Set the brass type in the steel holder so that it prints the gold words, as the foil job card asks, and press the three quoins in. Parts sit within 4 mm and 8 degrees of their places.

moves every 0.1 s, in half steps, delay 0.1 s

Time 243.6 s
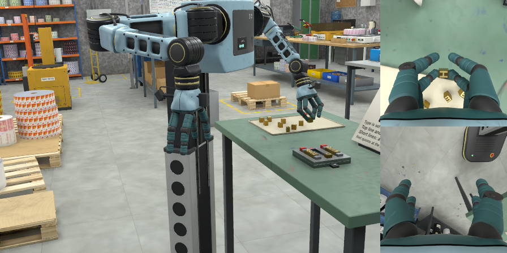C515 R500573502500600500546500589111t519434631i519566631m481566631r481434631e443507552 L628605682520591464411502455015t519516631i519485631m481483631r481517631e579499737

L489490335502510492500
L486492336502510492500m500508498r500492498
L482494337500512492500
L477496338500512492500
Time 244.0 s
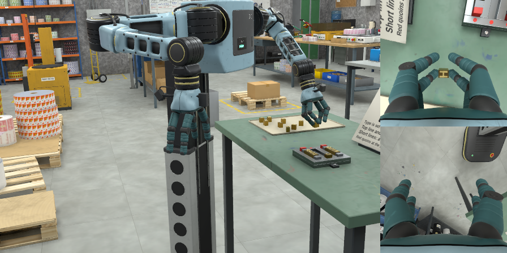C515 R500573502500600500546500589111t519434631i519566631m481566631r481434631e443507552 L626603656521591464408506461015t519516631i519485631m481483631r481517631e594507733

L473498337500512494500e632550384
L469502337500512494500e626548365
L465504336500512494500m500509497
L463508338500512494500r500491497
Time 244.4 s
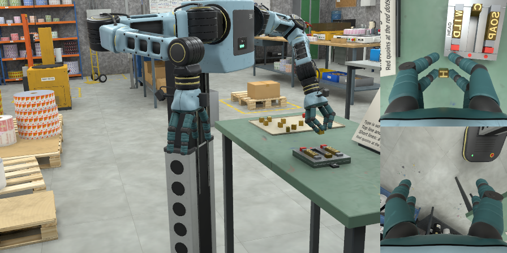C515 R500573502500600500546500589111t519434631i519566631m481566631r481434631e443507552 L623603634522591463406509467015t519516631i519485631m481483632r481517632e615516716

L462510341499512496500
L463516363e545546357
L469518390499506497500
L479514433
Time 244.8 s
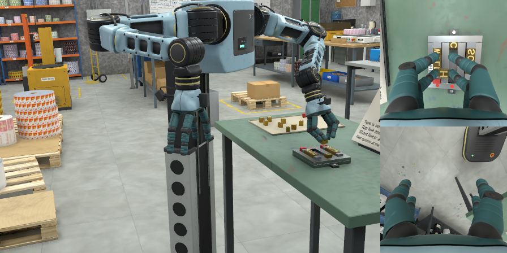C515 R500573502500600500546500589111t519434631i519566631m481566631r481434631e443507552 L618605608522590463405512473015t519516631i519485631m481484632r481517632e627524692

L487508467
L495502490m500510496r500490497
hold
hold
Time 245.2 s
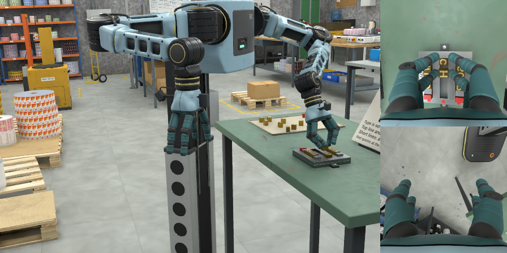C515 R500573502500600500546500589111t519434631i519566631m481566631r481434631e443507552 L615607597522590462404513474015t519516631i519485631m481484632r481517632e629527682

hold
Lr500489496
hold
L499498504
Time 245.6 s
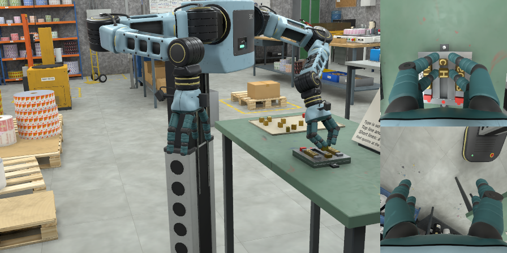C515 R500573502500600500546500589111t519434631i519566631m481566631r481434631e443507552 L615607597522590462404513474015t519516631i519485631m481484631r481517632e629527682

L498498506
hold
hold
Lm500510496r500488495
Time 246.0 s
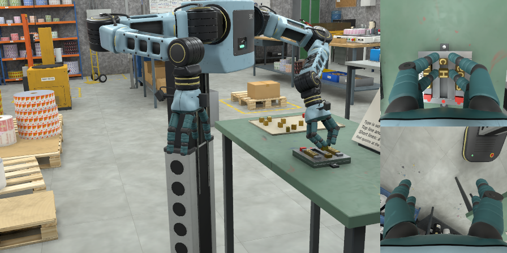C515 R500573502500600500546500589111t519434631i519566631m481566631r481434631e443507552 L615607597522590462404513474015t519516631i519485631m481484631r481517632e629527683

hold
hold
hold
Lm500511496
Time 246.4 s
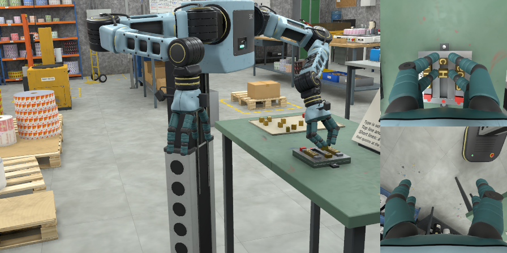C515 R500573502500600500546500589111t519434631i519566631m481566631r481434631e443507552 L615607597522590462404513474015t519516631i519485631m481483631r481516631e629527683

L501502503
L504506501m500512496
L506510502500498500500
L506512500r500489496
L504514501501498503500
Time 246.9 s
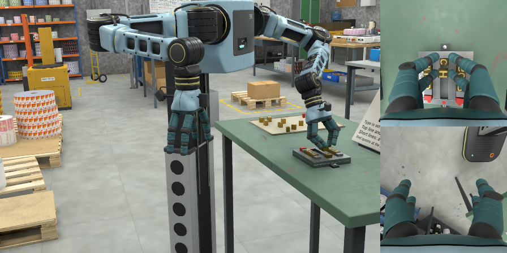C515 R500573502500600500546500589111t519434631i519566631m481566631r481434631e443507552 L616608597522590462404513474015t519516631i519485631m481483631r481516631e629527683

L504514501
L502514501
L499514502500500500500m500513495
L499512502
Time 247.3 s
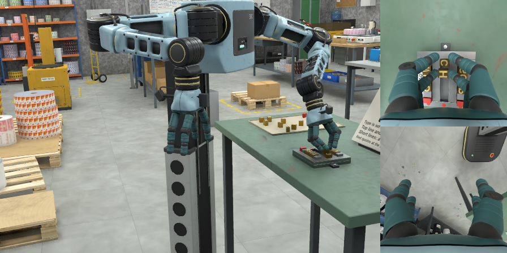C515 R500573502500600500546500589111t519434631i519566631m481566631r481434631e443507552 L616611597521590463404512474015t519516631i519485631m481483631r481516631e629528682

L499510502
L496508501
L494506500
L496506501498500506500m500514495
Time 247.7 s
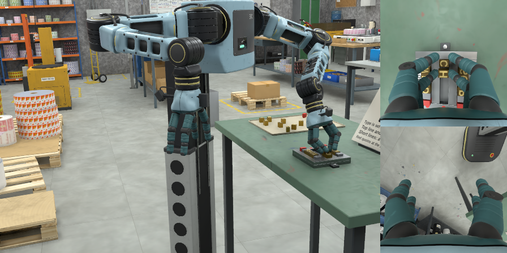C515 R500573502500600500546500589111t519434631i519566631m481566631r481434631e443507552 L616612597522590463404512474015t519516631i519485631m481484631r481516631e628530682

L503506499496500513500
L507506498495500517500
L509506497494500519500
L507504498495500515500r500488496
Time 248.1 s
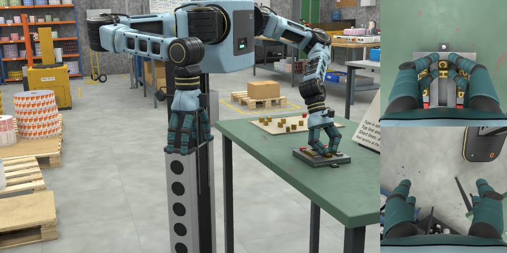C515 R500573502500600500546500589111t519434631i519566631m481566631r481434631e443507552 L616614596517591461404507473015t519516631i519485631m481484631r481516631e628530682

hold
Lm500514495
hold
hold
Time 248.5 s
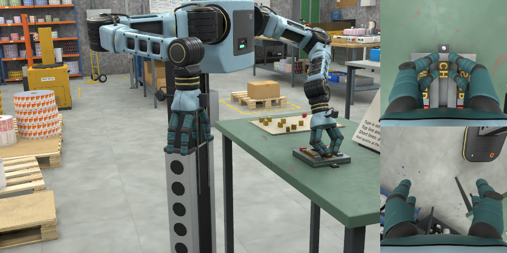C515 R500573502500600500546500589111t519434631i519566631m481566631r481434631e443507552 L617614596511591460404500473015t519516631i519485631m481484631r481516631e628529683

Lt500506500i500493500m500508496r500494496
Lt500507500m500506496r500496496
Lm500504497r500497497
Lm500503497
Lm500502498r500498498
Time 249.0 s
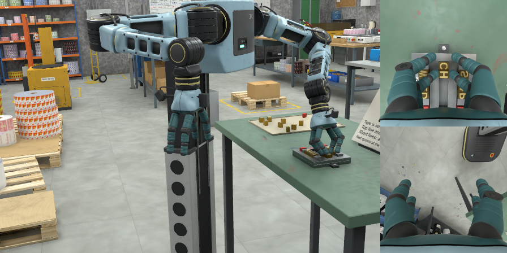C515 R500573502500600500546500589111t519434631i519566631m481566631r481434631e443507552 L617614596511591460404500473027t519522631i519479631m481484630r481518630e628529683

Lm500501499r500499499
Lm500499500
Lr500500501
Lm500498501r500501501
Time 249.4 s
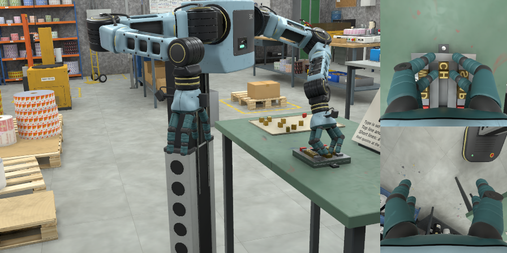C515 R500573502500600500546500589111t519434631i519566631m481566631r481434631e443507552 L617614596511591460404500473028t519523631i519478631m481483629r481518629e628529683

Lm500498501r500502501
Lm500497501r500503501
L499498502m500496501r500503501
L499490502m500497501r500503501
L499478502e506484502
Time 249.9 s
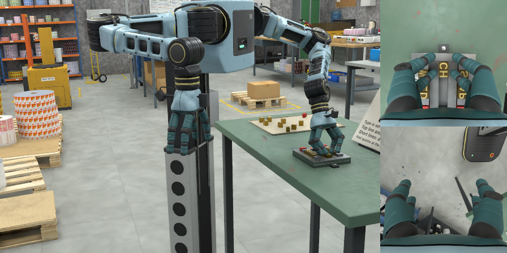C515 R500573502500600500546500589111t519434631i519566631m481566631r481434631e443507552 L617614596511591460404500473028t519523631i519478631m481479630r481521631e628529683

L499460502
L499448510500502500500
L497446549500510500500
L497452597500520500500
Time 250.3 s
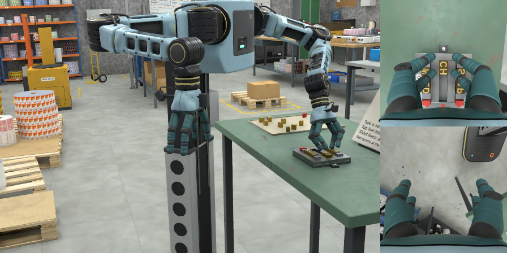C515 R500573502500600500546500589111t519434631i519566631m481566631r481434631e443507552 L617609596511591459404500474028t519523631i519478631m481478631r481522631e629526684

L493464636500528500500e462440637
L491476656500532500500e440438651
L489484662500532500500e414448655
L489488662500532500500e390456652
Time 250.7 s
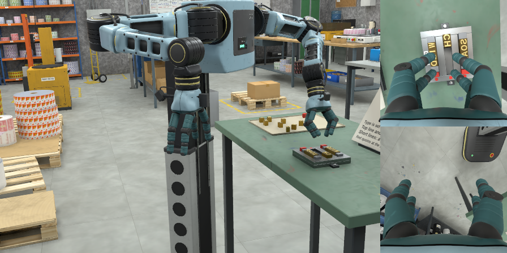C515 R500573502500600500546500589111t519434631i519566631m481566631r481434631e443507552 L616603613506591458401501486028t519523631i519478631m481478631r481522631e625517702

L489492662499534502500
L489494662499534502500
L489496662499534502500
L491498663500534500500
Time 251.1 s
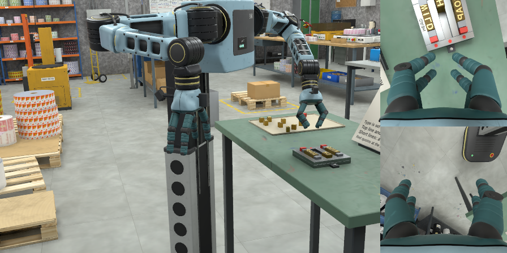C515 R500573502500600500546500589111t519434631i519566631m481566631r481434631e443507552 L615601638499591458400500504028t519523631i519478631m481478631r481522631e606511725

L491502663500534500500
L491504663500534500500e376470543
L491506663500534500500e391478527
L493508663500534500500
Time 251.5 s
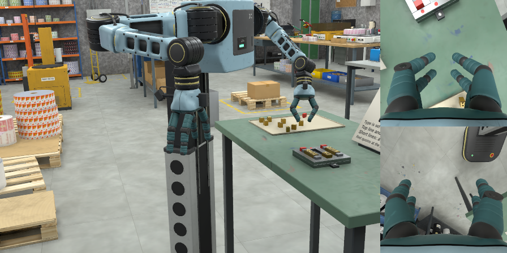C515 R500573502500600500546500589111t519434631i519566631m481566631r481434631e443507552 L613601663492591459402501521029t519523631i519478631m481478631r481522631e584505736

L493512663499534502500
L492516661499532502500
L494520641500524500500
L496522614e474504502
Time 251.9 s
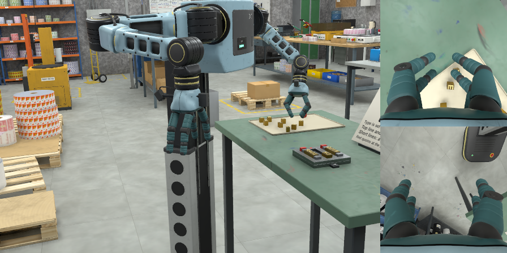C515 R500573502500600500546500589111t519434631i519566631m481566631r481434631e443507552 L612603689484590460408501538029t519523631i519478631m481478631r481522631e571503739

L498518575
hold
hold
hold
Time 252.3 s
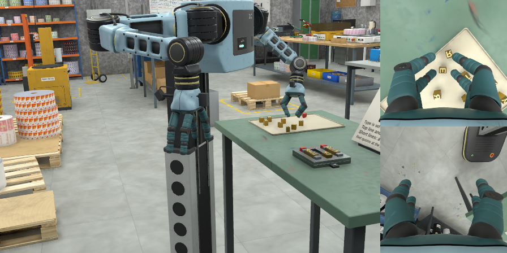C515 R500573502500600500546500589111t519434631i519566631m481566631r481434631e443507552 L611606703482590461410501544029t519523631i519478631m481478631r481522631e568503739

hold
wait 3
L501502496
hold
hold
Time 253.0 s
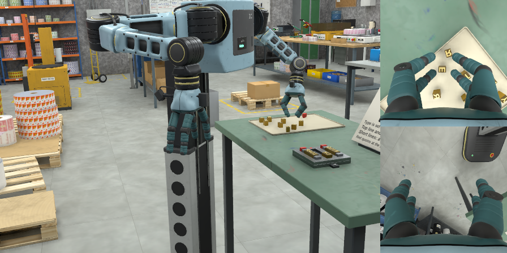C515 R500573502500600500546500589111t519434631i519566631m481566631r481434631e443507552 L611606704482591462410501544029t519523631i519478631m481478631r481522631e568503739

hold
hold
L504518499501500503500
L506536500501498503500
L508550500
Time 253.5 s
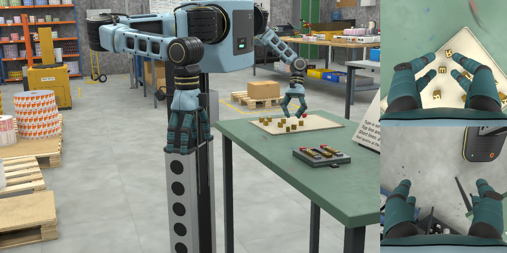C515 R500573502500600500546500589111t519434631i519566631m481566631r481434631e443507552 L611607703482591462410500544029t519523631i519478631m481478631r481522631e569504739

L506552500
L503544499e546510493
L500534500e540500494
Le525500495
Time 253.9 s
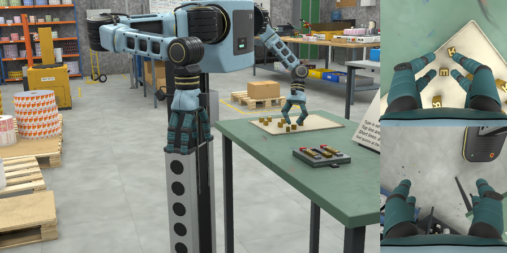C515 R500573502500600500546500589111t519434631i519566631m481566631r481434631e443507552 L612615703481590462410500543029t519523631i519478631m481478631r481522631e576506738

hold
hold
Lt500496500i500504500m500505500r500495500
hold
Lt500496500i500504500r500495500
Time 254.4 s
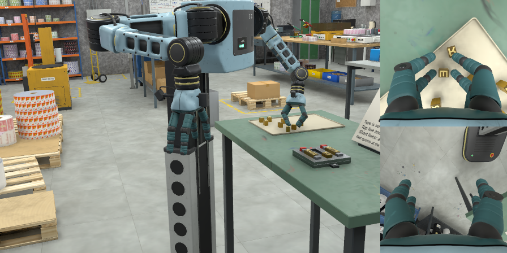C515 R500573502500600500546500589111t519434631i519566631m481566631r481434631e443507552 L612617703482591462410500543027t519522631i519478631m481479631r481522631e579506738

Li500502500m500501500r500499500
Lt500493498i500510497m500511497r500489496
Lt500486494i500522490m500523490r500476489
Lt500480490i500530483m500532482r500468482
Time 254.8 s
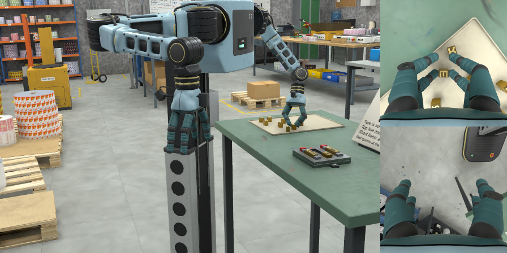C515 R500573502500600500546500589111t519434631i519566631m481566631r481434631e443507552 L612617703482591462410500543012t519514630i519487629m481484631r481516631e579506738

Lt500488494i500519489m500528485r500472485
Lt500508505i500488506m500500501r500500501
Lt500509505i500487506
hold
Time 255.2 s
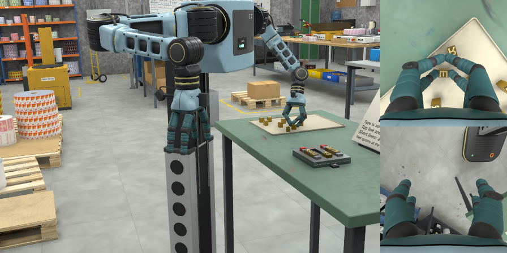C515 R500573502500600500546500589111t519434631i519566631m481566631r481434631e443507552 L612617703482591462410500543001t519511629i519493627m481483631r481517631e579506738

hold
L501490498t500501500m500502500
L501476498m500503500r500497500
L501458498t500499500m500503499r500497499
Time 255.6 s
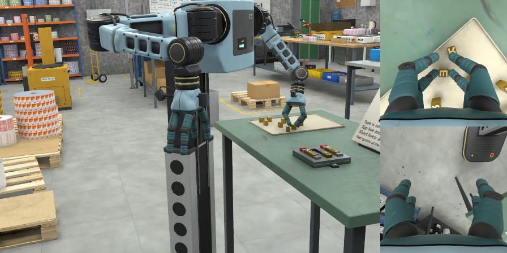C515 R500573502500600500546500589111t519434631i519566631m481566631r481434631e443507552 L612616703482591462410500543016t519516631i519484631m481482632r481517632e578506738

L499444491500498500500m500504499
L503442449498490499500r500496499
L510448400499480497500m500504498r500496499
L515460358497470495500
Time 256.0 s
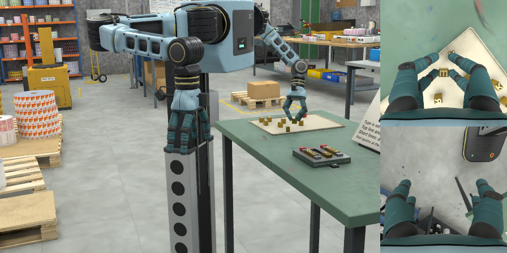C515 R500573502500600500546500589111t519434631i519566631m481566631r481434631e443507552 L612608700483591461409500541015t519515631i519484631m481483632r481517632e573503739

L517470338497466495500m500504498e537502495
L516480329498464493500r500495498e558514489
L513484324496462492500m500505498
L509488323496462492500
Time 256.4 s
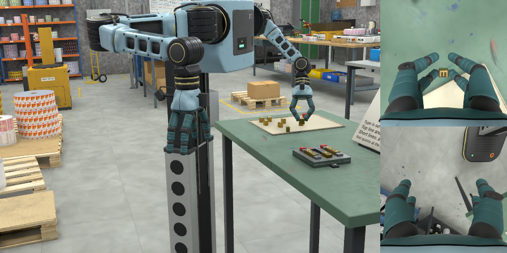C515 R500573502500600500546500589111t519434631i519566631m481566631r481434631e443507552 L615604676493591460403503524015t519515631i519484631m481483631r481517632e578502738

L506490320496462492500r500495498
L502494320496462492500r500494498
L498496319497462491500m500506498
L495500320497462491500
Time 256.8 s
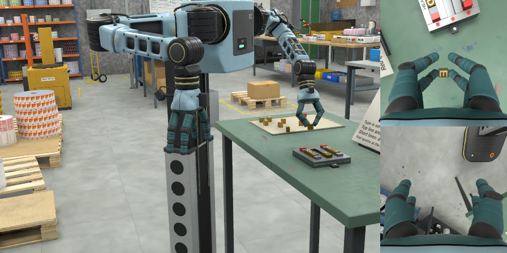C515 R500573502500600500546500589111t519434631i519566631m481566631r481434631e443507552 L617603648504591459400506504015t519515631i519484631m481483631r481517631e595508732

L491502319497462491500e646562355
L488506318497462491500e628572331
L484508323497462491500r500493498e603574318
L484514344496472492500
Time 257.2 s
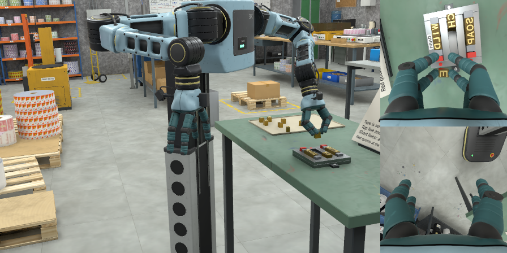C515 R500573502500600500546500589111t519434631i519566631m481566631r481434631e443507552 L616604621515591461402510485015t519515631i519484631m481483631r481517631e618518712

L484518376497482495500m500507499
L487514421
L494508460499496497500m500507498
Lm500508498
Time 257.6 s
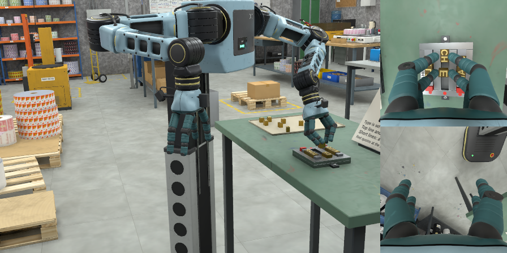C515 R500573502500600500546500589111t519434631i519566631m481566631r481434631e443507552 L614606602521590462404512475015t519515631i519484631m481483632r481517631e627527689

Lm500508497r500492497
hold
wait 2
Lm500508497
Lr500491497
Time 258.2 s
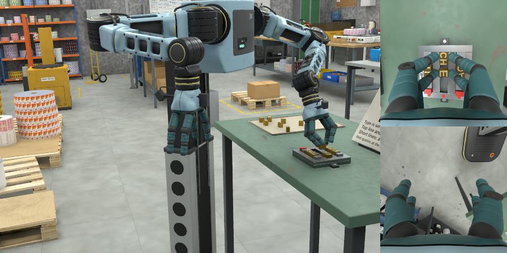C515 R500573502500600500546500589111t519434631i519566631m481566631r481434631e443507552 L614607601522590462404513474015t519515631i519484631m481484632r481517631e627528687

L499500504
hold
Lm500509497
L499498504
hold
Lm500509496r500490497
hold
L499502502
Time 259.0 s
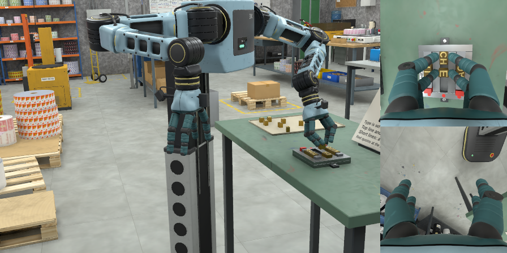C515 R500573502500600500546500589111t519434631i519566631m481566631r481434631e443507552 L614607601522590462404513474015t519515631i519484631m481484631r481516631e627528688

L502506501
L502510501499500502500m500510497
L504512501
L504514501r500490496
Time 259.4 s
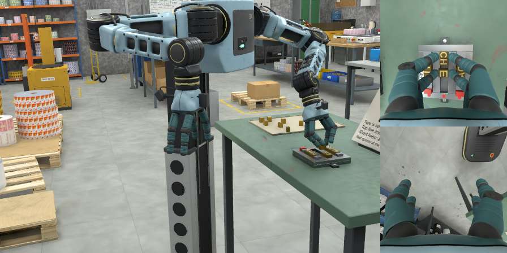C515 R500573502500600500546500589111t519434631i519566631m481566631r481434631e443507552 L614608601522590462404513474015t519515631i519484631m481484631r481516631e627529688

L504514501
L501514503r500489496
L499514502
L499514502m500511496
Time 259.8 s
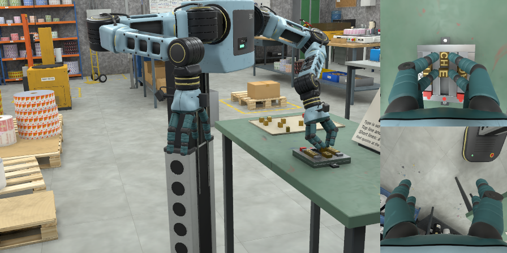C515 R500573502500600500546500589111t519434631i519566631m481566631r481434631e443507552 L615610601521590462404512474015t519515631i519484631m481483631r481516631e627530687

L497512501
L496508501
L494506500
L498506499500500506500
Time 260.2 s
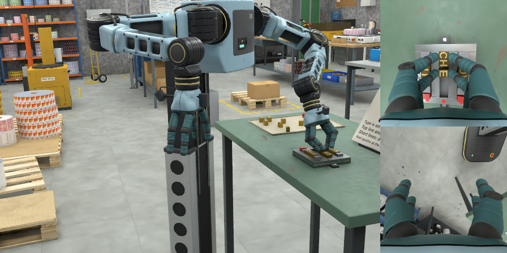C515 R500573502500600500546500589111t519434631i519566631m481566631r481434631e443507552 L615612601521590462404512474015t519515631i519484631m481484631r481516631e626531687

L503506499498500512500
L507508498497500518500m500512496r500489496
L509508499494500519500e505484506
L507506498495500515500
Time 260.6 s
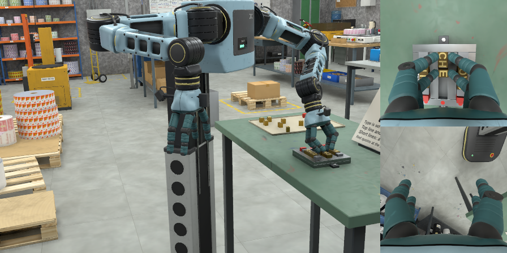C515 R500573502500600500546500589111t519434631i519566631m481566631r481434631e443507552 L615613600518590461404508474015t519515631i519484631m481483631r481516631e627531687

hold
L502502501498500506500
L499500502
Lm500513496
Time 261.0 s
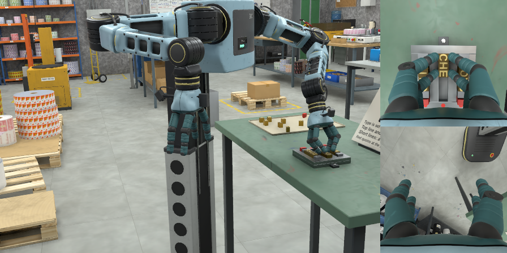C515 R500573502500600500546500589111t519434631i519566631m481566631r481434631e443507552 L616614600511591459403500474015t519515631i519484631m481484631r481516631e627529687

hold
Lt500503500i500498500m500511496r500491496
Lt500507500i500493500m500505496r500496497
Lm500504496r500498497
Lm500502497r500498497
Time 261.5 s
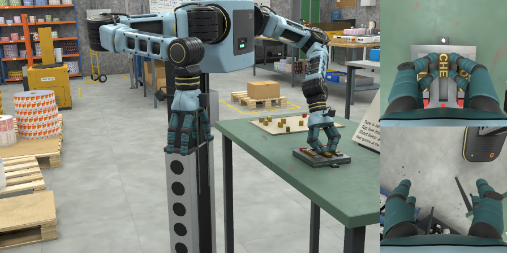C515 R500573502500600500546500589111t519434631i519566631m481566631r481434631e443506552 L616614600510591459403499474020t519518631i519482631m481484631r481517631e627529687

Lm500502498r500499498
Lm500501499r500500499
Lm500500499
Lm500499500r500501500
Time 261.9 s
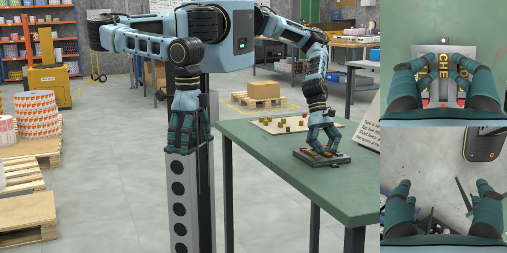C515 R500573502500600500546500589111t519434631i519566631m481566631r481434631e443506552 L616614600510591459403499474028t519522631i519477631m481483629r481518629e627529687

Lm500498501r500501501
Lm500497502r500503502
Lm500496502r500504502
hold
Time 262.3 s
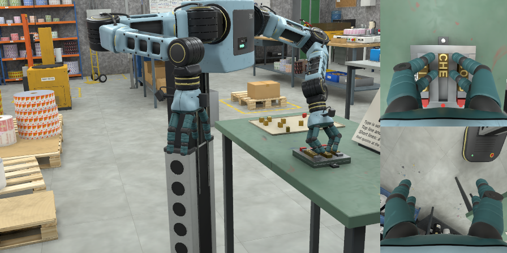C515 R500573502500600500546500589111t519434631i519566631m481566631r481434631e443506552 L616614600510591459403499474029t519522631i519477631m481480630r481520630e627529687

hold
L499490502
L499478502
L499460502
L499448510500506500500
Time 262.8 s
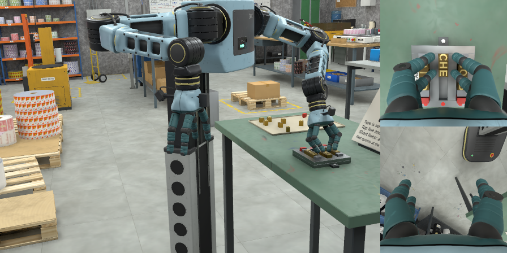C515 R500573502500600500546500589111t519434631i519566631m481566631r481434631e443506552 L616613600510591459403499474029t519522631i519477631m481478631r481522631e627528688

L492446552500532500500
L484452600501562498500
L476464639500588500500
L471474659500600500500
